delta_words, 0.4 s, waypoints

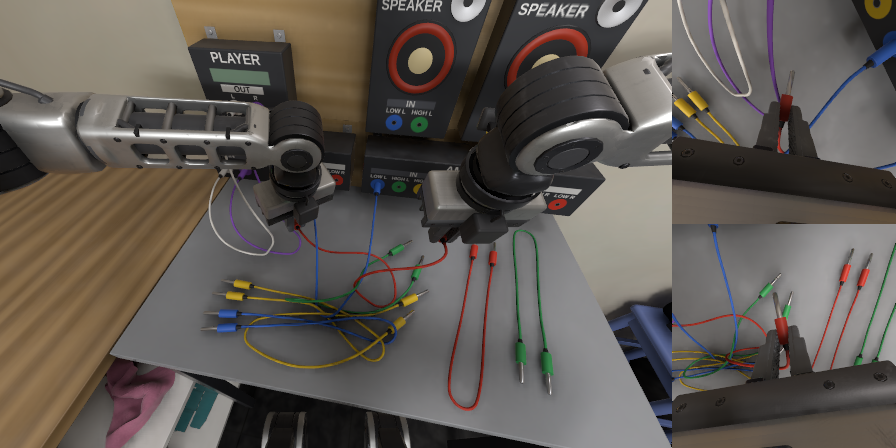R 153 291 235, 0 96 28, 100 0 0, 12. L -75 359 317, -14 96 24, 85 0 52, 12. Base. Head 0 49. Camera 1243, 0 75 66, 100 0 0

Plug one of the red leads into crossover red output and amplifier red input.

R right 1 down 1 away 1 close 12 L right 17 up 32 away 6 tipaway 5 cw 19 tipleft 2 close 12 B500500500
